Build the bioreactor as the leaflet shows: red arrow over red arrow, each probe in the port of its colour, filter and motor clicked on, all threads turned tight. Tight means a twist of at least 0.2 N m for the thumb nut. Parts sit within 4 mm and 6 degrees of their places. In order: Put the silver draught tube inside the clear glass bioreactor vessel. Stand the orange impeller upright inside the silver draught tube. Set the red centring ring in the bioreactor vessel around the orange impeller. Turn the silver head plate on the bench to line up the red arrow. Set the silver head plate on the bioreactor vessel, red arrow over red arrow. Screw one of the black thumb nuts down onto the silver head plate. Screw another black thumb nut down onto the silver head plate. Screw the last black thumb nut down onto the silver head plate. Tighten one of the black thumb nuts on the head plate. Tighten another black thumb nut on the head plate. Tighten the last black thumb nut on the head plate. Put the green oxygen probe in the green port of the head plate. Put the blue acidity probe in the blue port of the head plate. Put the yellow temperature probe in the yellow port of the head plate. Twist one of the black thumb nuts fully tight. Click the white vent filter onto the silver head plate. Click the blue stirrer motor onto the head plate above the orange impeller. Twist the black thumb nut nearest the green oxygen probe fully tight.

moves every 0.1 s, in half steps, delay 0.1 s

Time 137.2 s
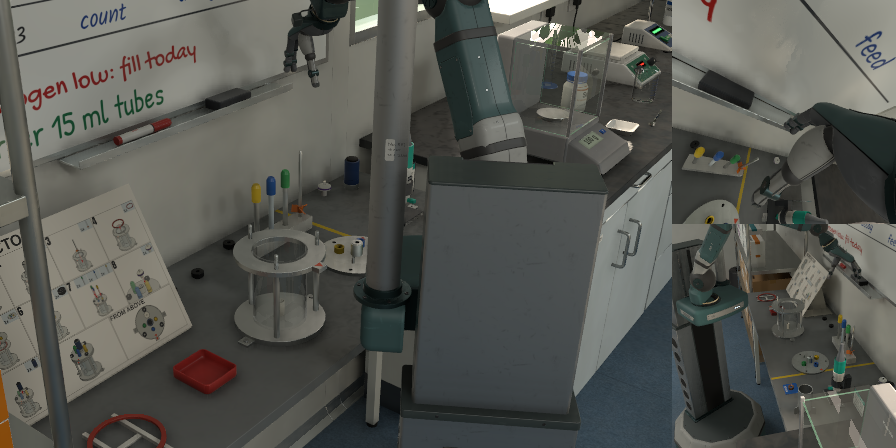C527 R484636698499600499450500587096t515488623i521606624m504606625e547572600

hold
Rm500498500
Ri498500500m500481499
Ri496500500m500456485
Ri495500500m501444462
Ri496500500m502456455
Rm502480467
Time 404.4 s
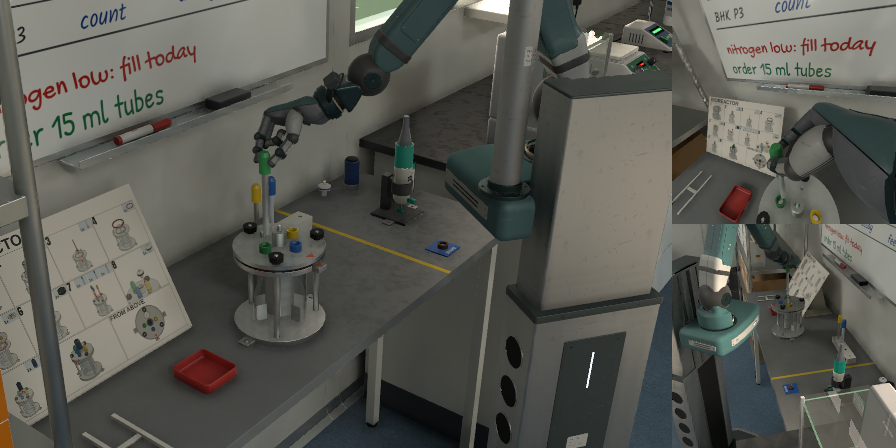C527 R471650612461571442417500556008t516528624i516559626m507545563e577551638

hold
hold
R502518502498500500500
R502542502498502502500
R502562502
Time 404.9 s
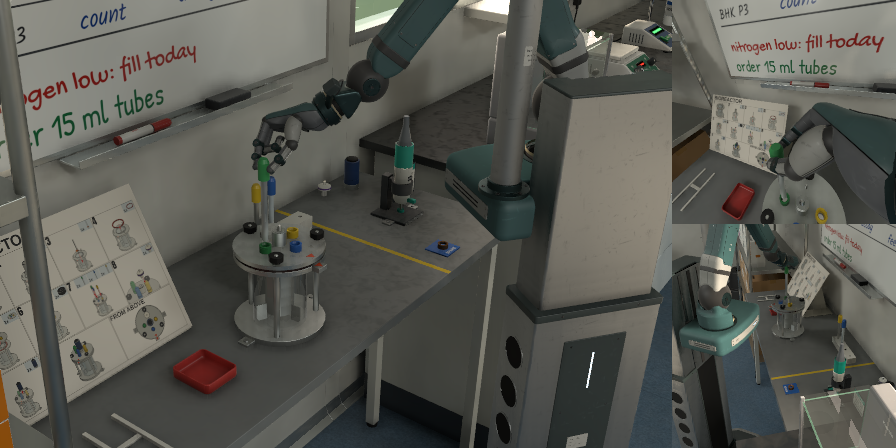C527 R471652610461571441416500555008t516528624i516559626m507545563e575552637

R500574500
R500580500500500500500
R500580500
R502578502
R502574502
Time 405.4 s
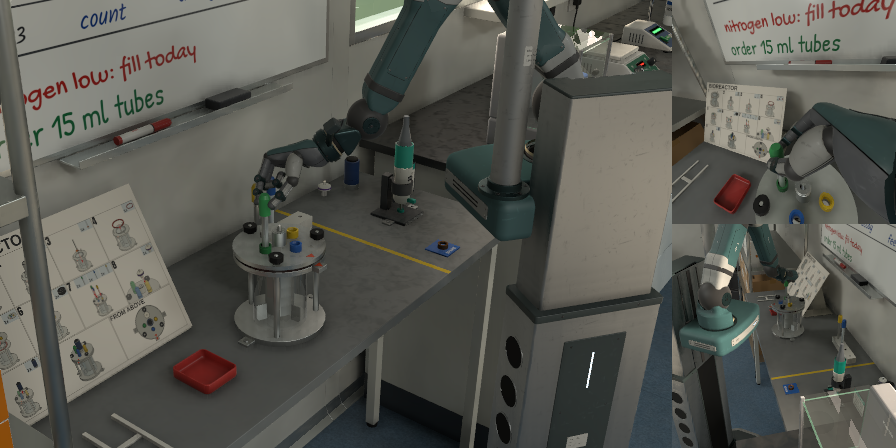C527 R471671610460570441417499555008t516528624i516559626m507545563e561560635

R500562502
R500544500
R500522500
hold
hold
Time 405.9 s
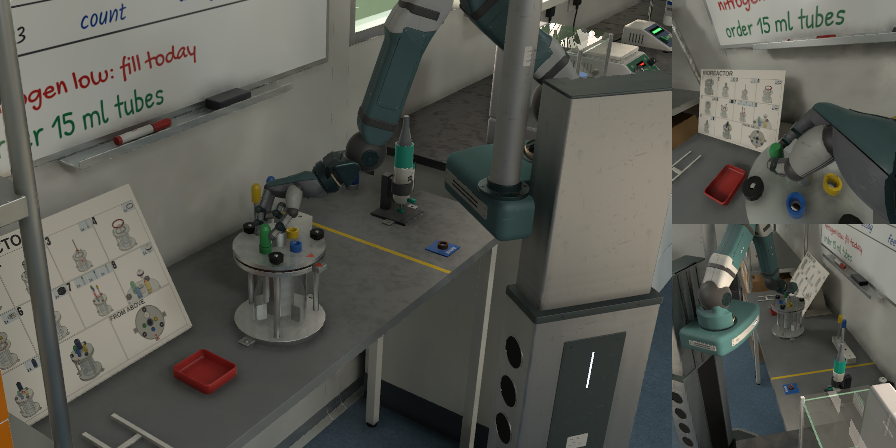C527 R471684610460570441417499555009t516528624i516559626m507545563e551568633

hold
Rt502510498i502489497
Rt500503499i500496499
Rt500499500i500501500
Rt500497500i500503500
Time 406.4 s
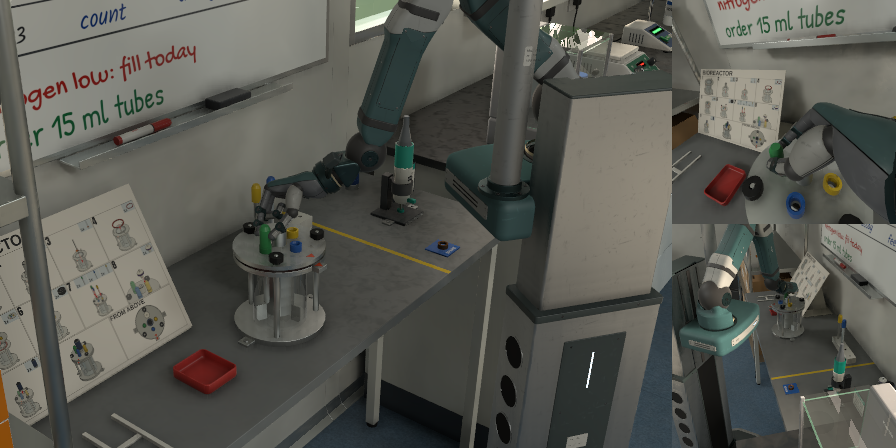C527 R471684611460570441417499555009t516528624i516559626m507545563e551568633

Rt500495500i500505500
Rt500493500i500511499m500498503
Rt499496500i499508499m500499504
Rt499501500m500499508
Ri500501500m500499507
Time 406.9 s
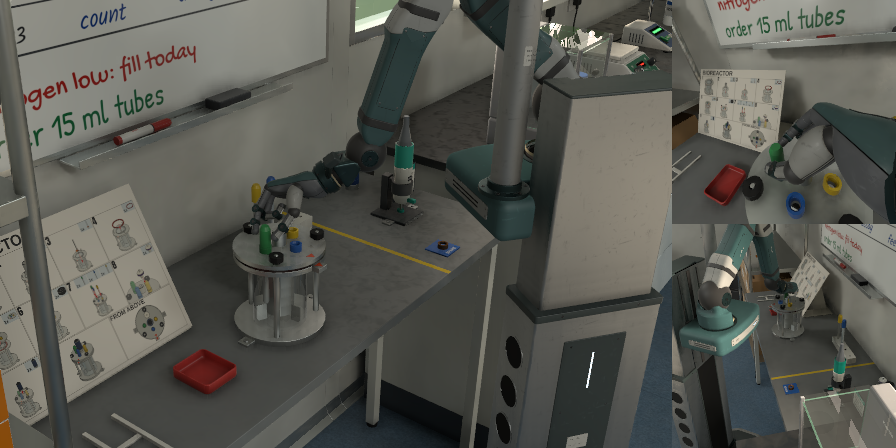C527 R471684611460570441417499555020t516521624i515568626m507544565e551568633

Rt500503500m500500503
Rt500502500i500499500m499500502
Rm499500502
hold
R500498500t500498500i500502500m500500502
R500478500m500501502
R501458506
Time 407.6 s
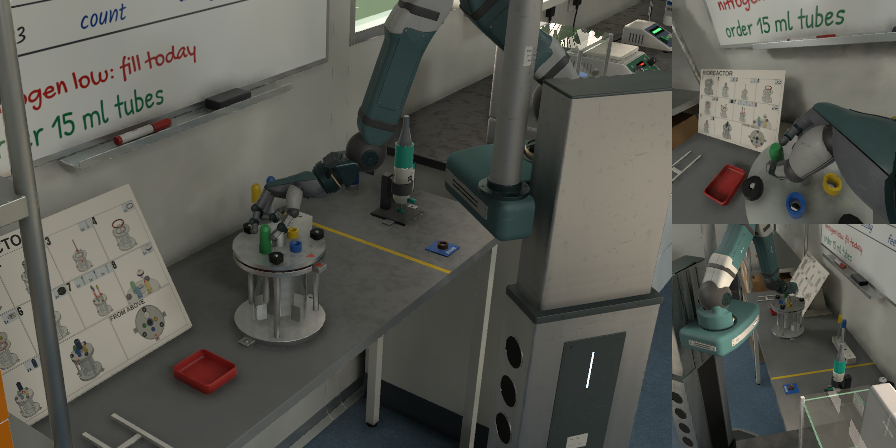C527 R471684611460570441417499555017t515525624i515570625m506543573e551568633

R501446526500506500500
R500452553500512500500
R498472580500516500500
R497492598500520500500
R499506606500522500500
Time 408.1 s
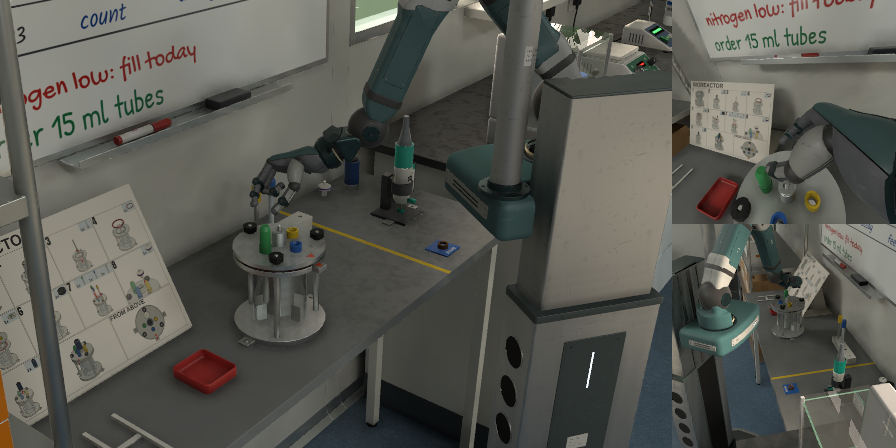C527 R471674620456570444421499561020t515523624i515572626m506544574e559561638

R498512611500524500500
R498516613500524500500
R498516611500522500500
R498516611502522500500
R498518611502522500500
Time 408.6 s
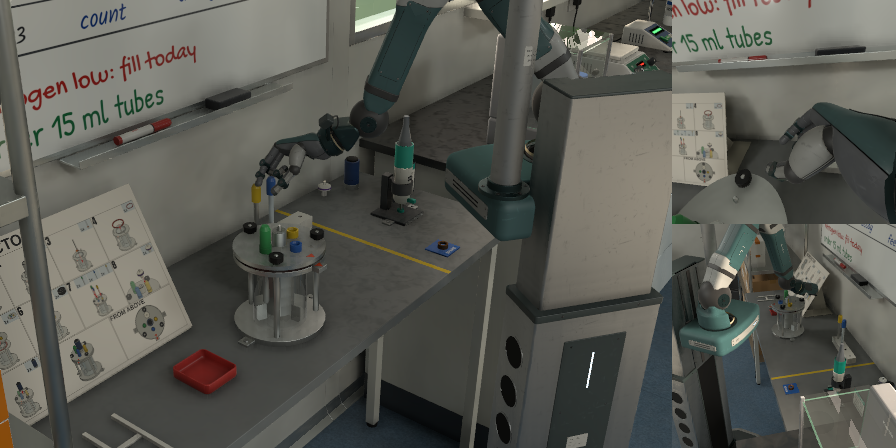C527 R470677647446570453434500575020t515523624i515572626m506544574e557563648

R500520612500522500500
R500522610500522500500
R500524610500522500500
R499524608500520498500
R499528608500520500500
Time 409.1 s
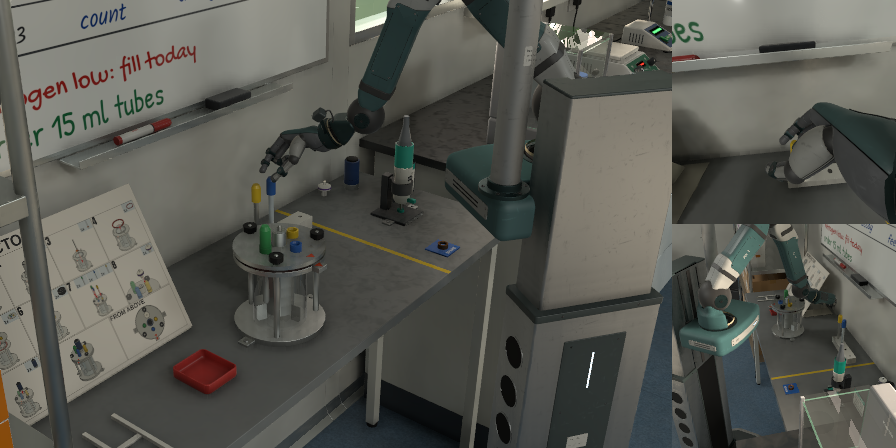C527 R469682674439570464450500586020t515523624i515572626m506544574e553567659

R500532602500518500500
R500534580500514500500
R501530555502510500500
R502518530
hold
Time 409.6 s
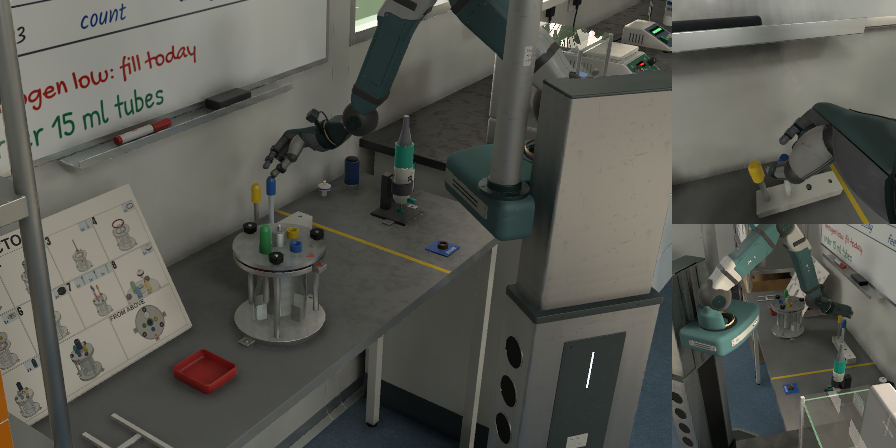C527 R468690696435571473462500592020t515523624i515572626m506544574e549575670

R503500504
R502500502
hold
hold
R500516500
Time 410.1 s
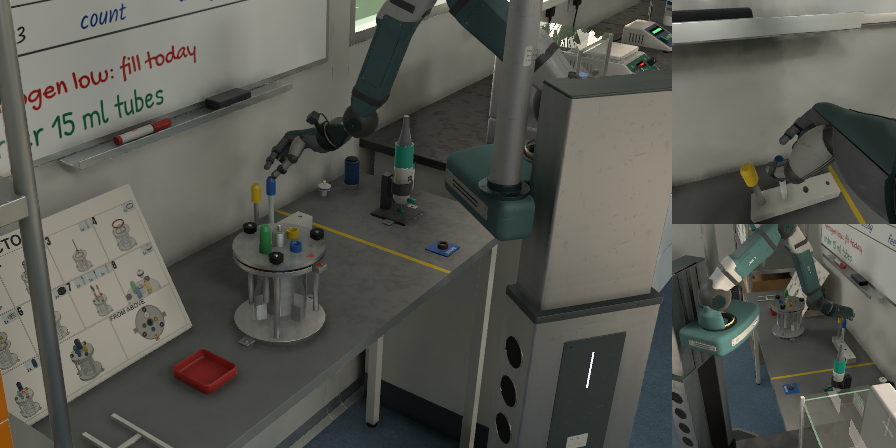C527 R468691698434571474462500593020t515523624i515572626m506544574e549576671

R500530500
R500540500
R500536500
R500522500
R502510500
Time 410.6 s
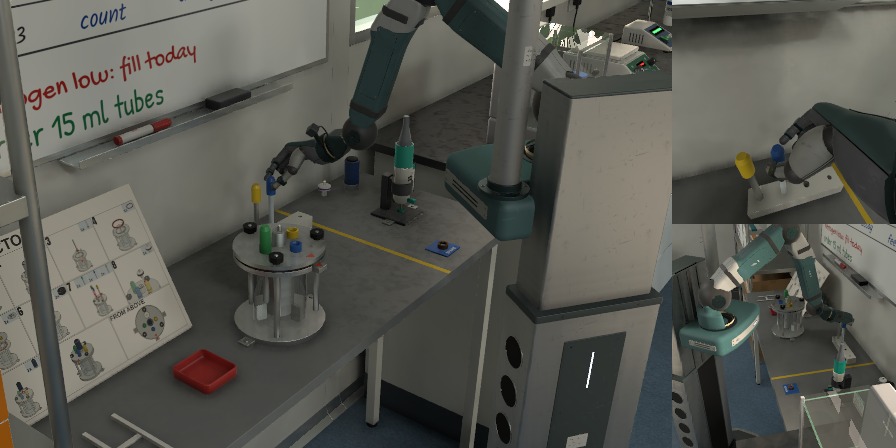C527 R468698698434571474462500593020t515523624i515572626m506544574e545581672

hold
hold
Rt500505500i500495500
hold
Rt500505500i500495500
Rt500504500i500494500
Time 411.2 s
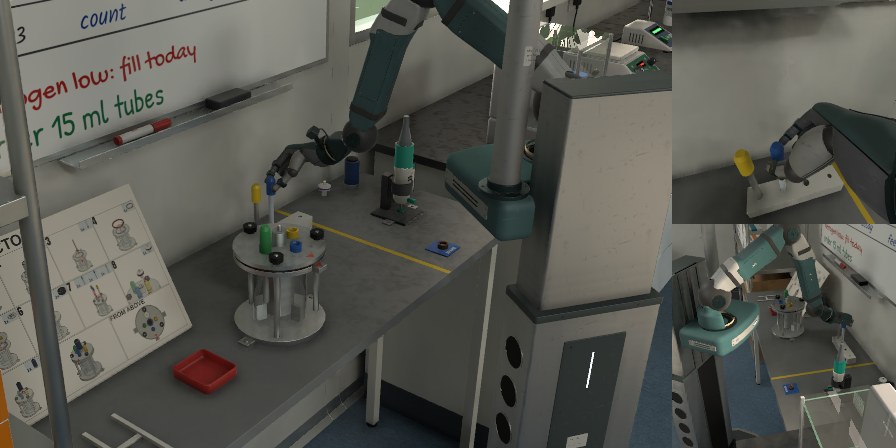C527 R468699698434571474462500593015t515526624i515569626m506544574e545582673

Rt500504500i500494500
Rt500504500i500494500
Rt500504500i501494500
Rt500502499i500496499
Rt500507498i501492497m500500498
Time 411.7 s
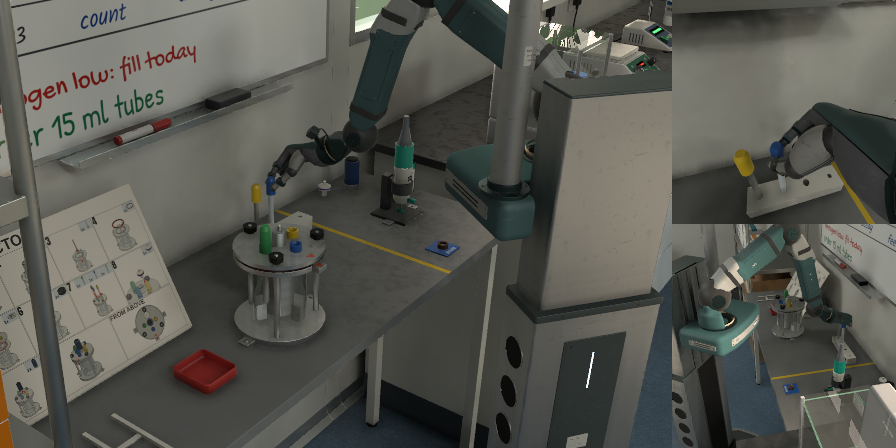C527 R468699698434571474462500593008t515530625i515563626m506544574e545582673

Rt501512496i502488495m500500497
Rt501513496i502488496
Rt501514496i502488496m500500497
Rm500500497
Rm500500497
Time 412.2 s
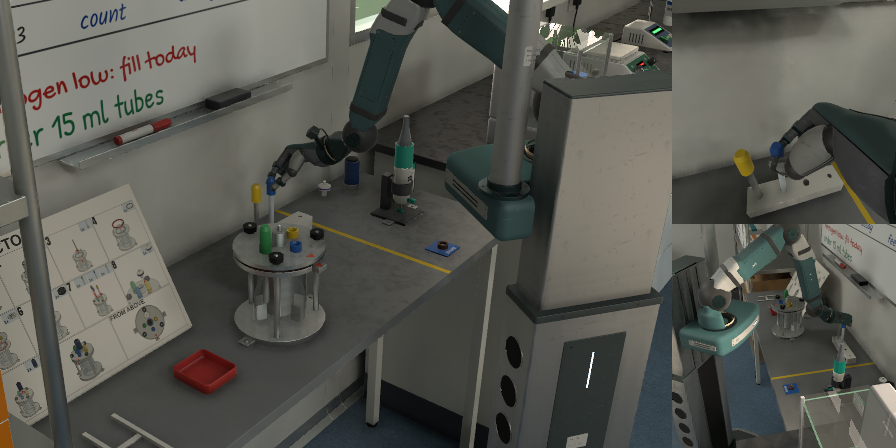C527 R468699698434571474462500593007t515530624i516561625m506544572e545582672

Rm500500497
R500494500
R500476500m500500497
R500452498
R502426489500498500500
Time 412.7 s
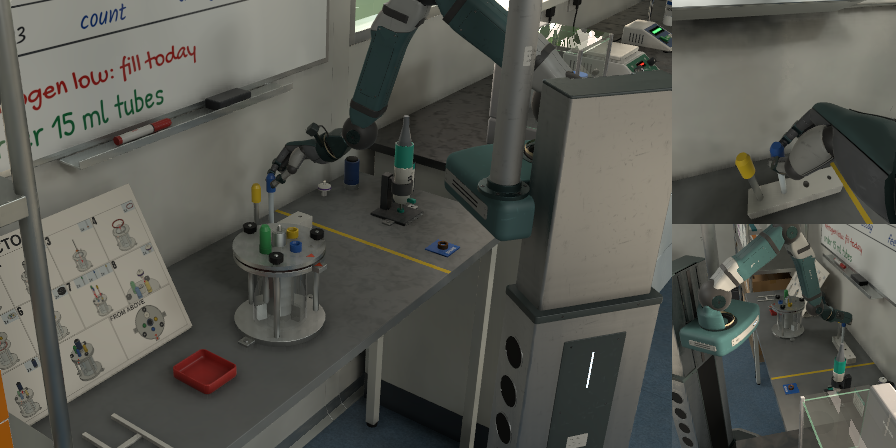C527 R468696698434571474462500593007t515531624i516561625m506544567e546580672

R505410475500496500500m500500497
R511412451500492500500
R515420430500488500500
R516430417500486500500
R517436409500484500500
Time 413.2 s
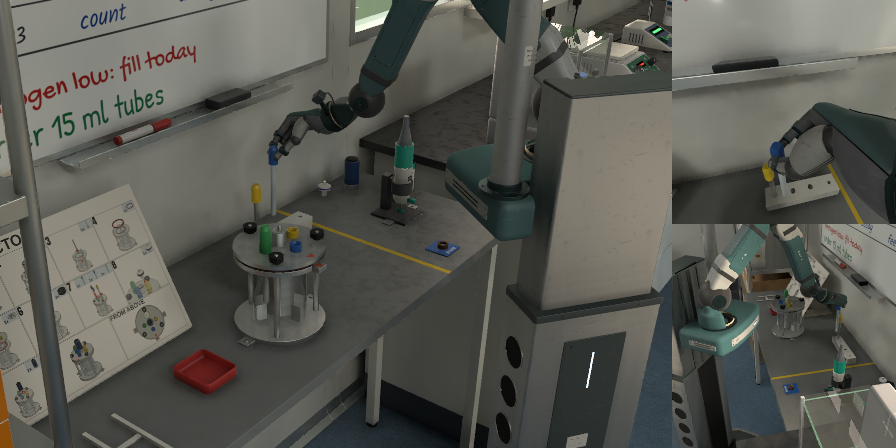C527 R471675687436571470457499590007t515531624i516561625m506544564e558565664

R518442405500482498500
R517444403500482498500
R517448401498482500500
R517450399498480500500
R518452396500478500500
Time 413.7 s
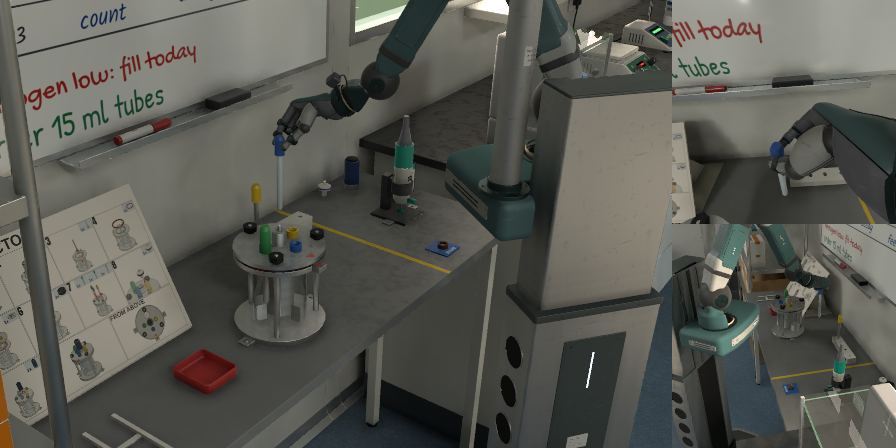C527 R476661663442571460444500583007t515531624i516561625m506544564e572554652

R518454396500478500500
R520458394500478500500
R520462394498478500500
R519464392498476500500
R519468390500476500500
